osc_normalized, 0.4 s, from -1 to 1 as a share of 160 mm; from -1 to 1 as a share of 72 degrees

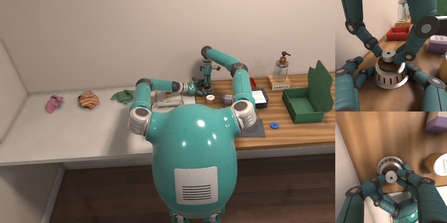R 647 -136 57, -1 -1 -100, -100 10 1, 24, tips 0 -21 145, 12 19 146, -12 21 146. L 644 -130 19, 24 -92 -32, -97 -21 -14, 78, tips 0 41 146, 12 -69 147, -12 -41 147. Base. Camera -953 37 1216, 76 5 -65, 0 -100 -8

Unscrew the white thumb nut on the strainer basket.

[-0.003, -0.006, 0.000, -0.001, -0.008, -0.664, 0.58, 0.000, -0.010, 0.001, 0.000, 0.011, 0.000, 0.000, 0.000, 0.000, -0.002, 0.003, -0.006, 0.000, 0.000, 0.000, -0.01, 0.000, 0.000, 0.000, 0.000, 0.000, 0.000, 0.000, 0.000, 0.000, 0.000, 0.000, 0.000]
